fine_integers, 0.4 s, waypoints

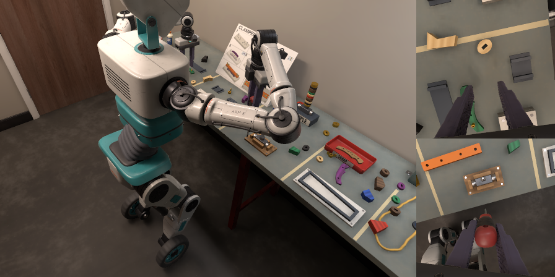R 314 -300 250, 0 0 -100, -42 -91 0, 33. L 487 325 73, -1 0 -100, -100 8 1, 44. Base. Camera -391 -809 889, 49 52 -70, 75 -65 5
31415,-29959,24981,30655,-6820,57,3271,48735,32510,7294,21307,-22976,-54,4375,0,0,0

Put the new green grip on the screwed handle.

31407,-29947,25012,30651,-6818,50,0,54095,39590,3583,22331,-22068,25,4375,-25,0,-4
